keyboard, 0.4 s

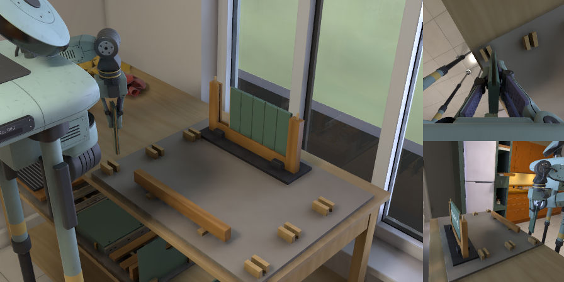R -281 847 1500, 0 100 0, 94 0 34, 11. Base. Camera 1036, 1 52 85, 100 -1 0

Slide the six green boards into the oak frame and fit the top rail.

> d37 r41 w9 e33 x11
